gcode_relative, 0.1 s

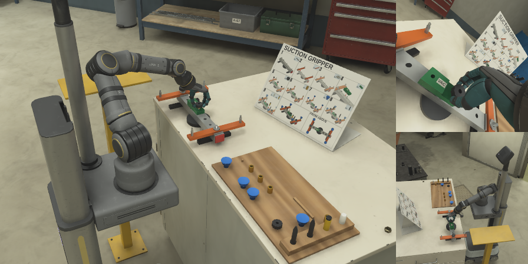R 428 284 985, -1 1 -100, 99 -10 -1, 24, tips 15 20 104, 20 57 105, 5 57 106. Base. Camera -215 -1050 1885, 35 74 -57, 90 -43 1

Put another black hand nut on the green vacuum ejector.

G91 G1 X0.1 Y0.2 Z0.5 A0.2 B0.2 C-11.6 S8.9
